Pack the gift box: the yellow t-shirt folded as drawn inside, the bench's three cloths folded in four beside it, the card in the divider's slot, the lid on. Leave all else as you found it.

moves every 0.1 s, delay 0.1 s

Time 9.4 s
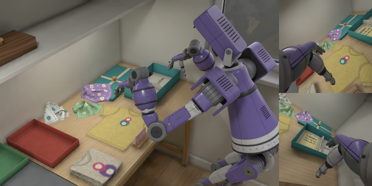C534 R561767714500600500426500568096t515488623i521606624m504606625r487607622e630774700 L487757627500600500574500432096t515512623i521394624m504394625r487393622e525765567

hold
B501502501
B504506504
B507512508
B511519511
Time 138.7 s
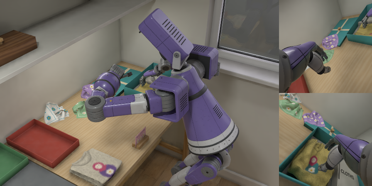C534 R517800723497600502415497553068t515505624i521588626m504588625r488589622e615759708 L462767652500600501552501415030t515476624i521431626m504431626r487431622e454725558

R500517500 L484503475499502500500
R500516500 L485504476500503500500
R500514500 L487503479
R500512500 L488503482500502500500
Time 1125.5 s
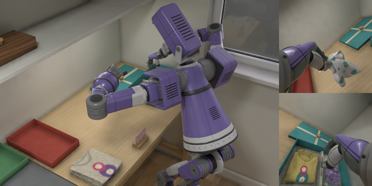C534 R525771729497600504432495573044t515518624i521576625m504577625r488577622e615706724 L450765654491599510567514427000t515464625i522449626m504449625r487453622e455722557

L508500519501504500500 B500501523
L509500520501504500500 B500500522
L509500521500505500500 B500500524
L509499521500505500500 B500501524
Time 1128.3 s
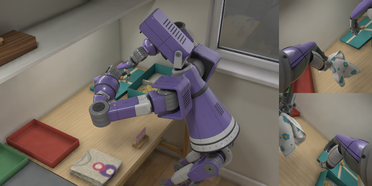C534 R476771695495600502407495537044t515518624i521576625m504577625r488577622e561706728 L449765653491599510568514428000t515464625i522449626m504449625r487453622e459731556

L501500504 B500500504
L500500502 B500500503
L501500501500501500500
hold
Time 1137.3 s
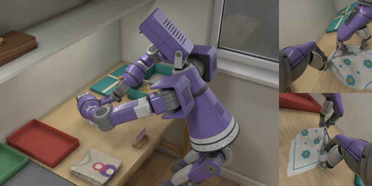C534 R450816669497600500401497516044t515517625i521576625m504576625r488577622e527733709 L423806658498600508527508404000t515464625i522449626m504449625r487453622e462746566

hold
Rt500505500i500496500m500496500r500495500
Rt500505500i500496501m500496501r500495500
Rt500505500i500496501m500496501r500495500
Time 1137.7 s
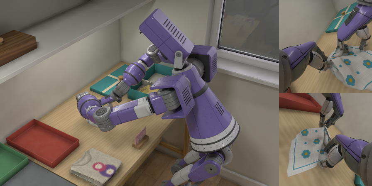C534 R450816669497600500401497516037t515520625i521572625m504572625r488572622e527733709 L423806658498600508527508404000t515464625i522449626m504449625r487453622e462746566

Rt500505500i500495500m500495500r500495500
Rt500505500i500493500m500494500r500495500
Rt500506500i500493500m500494500r500495500
Rt500506500i500494500m500495500r500495500
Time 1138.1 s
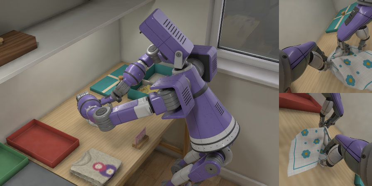C534 R450816669497600500401497516025t515525625i521565626m504565626r488565622e527733709 L423806658498600508527508404000t515464625i522449626m504449625r487453622e462746566

Rt500506500i500493500m500494500r500495500
Rt500506500i501493500m500494500r500495500
Rt500506500i500493500m500494500r500495500
Rt500506499i500492499m500494499r500494500
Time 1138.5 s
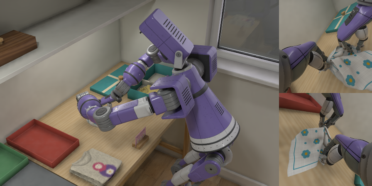C534 R450816669497600500401497516011t515532625i521557626m504558626r488558622e527733709 L423806658498600508527508404000t515464625i522449626m504449625r487453622e462746566

Rt500507500i500492499m500494500r500494500
Rt500506500i500493499m500495500r500494500
Rt500505500m500495500r500494500
Rt500508500m500494500r500495500
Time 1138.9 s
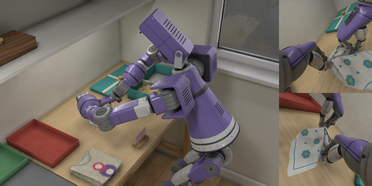C534 R450816669497600500401497516000t515536625i521550626m504552626r488552622e527733709 L423806658498600508527508404000t515464625i522449626m504449625r487453622e462746566

Rt501509498m500498499
Rt502521493i499491496m500495497
Rt504532485i498485492m501490494
Rt505536482i498482491m501488494
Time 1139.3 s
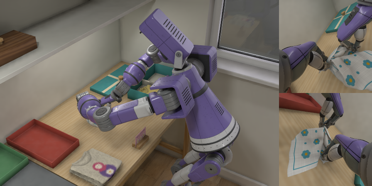C534 R450816669496600500401496516000t514540625i521546624m504550626r488547622e527733709 L423806658498600508527508404000t515464625i522449626m504449625r487453622e462746566

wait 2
R500503501t507533483
Ri498483491
R500503501
hold
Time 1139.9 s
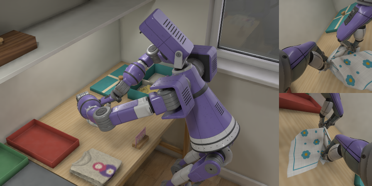C534 R450816669496600500401496516000t512543624i521546624m503550626r488547622e527733709 L423806658498600508527508404000t515464625i522449626m504449625r487453622e462746566

hold
R500503501
hold
R500503500
hold
R500503500
hold
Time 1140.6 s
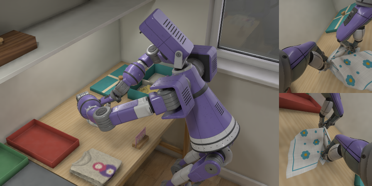C534 R449816669496600501401496516000t512544624i521546624m503550626r488547622e527733708 L423806658498600508527508404000t515464625i522449626m504449625r487453622e462746566

hold
R500502500t507528485
Rt507527485
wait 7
R502499502
R504497503
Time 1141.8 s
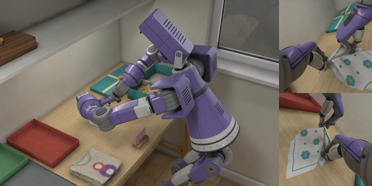C534 R449817669496600500401496516000t512548623i521545624m503548626r488547622e526734708 L423806658498600508527508404000t515464625i522449626m504449625r487453622e462746566

R507493505
R509490505
R509490506
R509491506
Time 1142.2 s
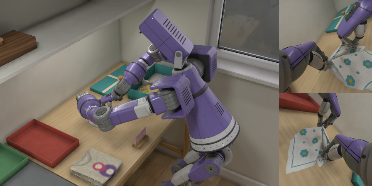C534 R452814671496600500401496516000t512548622i521545624m503549626r488547622e529732711 L423806658498600508527508404000t515464625i522449626m504449625r487453622e462746566

R507492505
R505494503
Rt503495502i500504501m501502499r500504500
Ri500505501
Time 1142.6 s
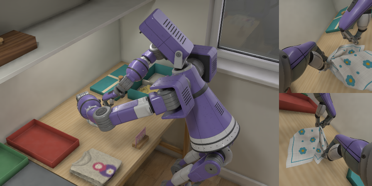C534 R455811673496600500401496516000t512548622i521545624m503549626r488547622e532730714 L423806658498600508527508404000t515464625i522449626m504449625r487453622e462746566

Rt503499501i500501500m501500499
Rt505515494i498490496m501493497
Rt504512494i499491496m501494497
Rt502501499i500498500m500498499
Rt502495501i501502501m500499500
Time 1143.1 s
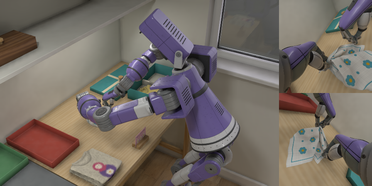C534 R455811673497600500401497516000t512549622i521549625m503552626r488551622e532729714 L423806658498600508527508404000t515464625i522449626m504449625r487453622e462746566

Rt501496501
Rt501495501i501502501m500500499
Rt501496500m500500499
Rm500501500
